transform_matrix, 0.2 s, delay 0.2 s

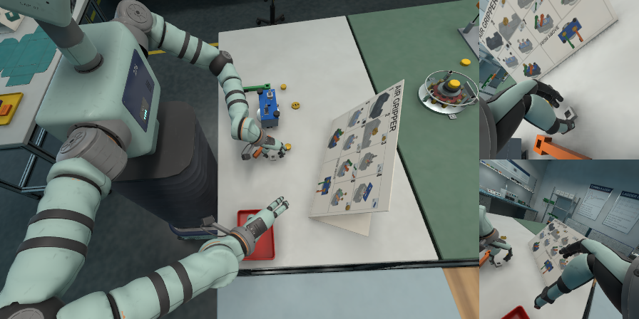R 387 -308 1086, 14 50 -85, 88 32 34, 81, tips 13 -10 103, 18 89 104, 3 90 105. L 434 -46 890, 0 0 -100, -100 0 0, 38, tips 13 -15 105, 18 -67 105, 3 -63 105. Base. Camera 386 -480 1714, -9 46 -88, 99 -3 -12
right matrix: -0.447 0.883 0.143 0.387 0.800 0.324 0.505 -0.308 0.399 0.340 -0.851 1.086; gripper: 0.081; thumb: 0.013 -0.010 0.103; index: 0.018 0.089 0.104; middle: 0.003 0.090 0.105
left matrix: 0.001 -1.000 -0.003 0.434 -1.000 -0.001 0.000 -0.046 0.000 0.003 -1.000 0.890; gripper: 0.038; thumb: 0.013 -0.015 0.105; index: 0.018 -0.067 0.105; middle: 0.003 -0.063 0.105
base: 0.000 0.000 0.000

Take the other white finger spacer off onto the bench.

right matrix: -0.447 0.883 0.143 0.387 0.801 0.324 0.504 -0.307 0.399 0.340 -0.852 1.086
left matrix: 0.001 -1.000 -0.003 0.435 -1.000 -0.001 0.001 -0.003 -0.001 0.003 -1.000 0.950; gripper: 0.035; index: 0.018 -0.064 0.105
